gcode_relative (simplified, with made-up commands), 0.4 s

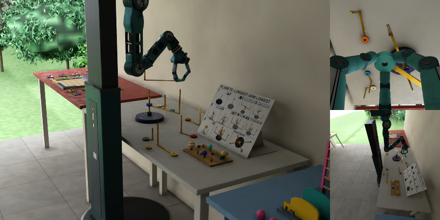R 344 1 276, -1 0 -100, -86 52 0, 28, tips 0 -23 151, 19 11 151, -19 11 151. Base. Camera -878 -1993 769, 47 84 -28, 87 -49 0

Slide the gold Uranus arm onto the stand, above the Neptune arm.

G91 G1 X-40.7 Y76.2 Z-6.0 A-0.2 B-0.3 C17.3 S13.9
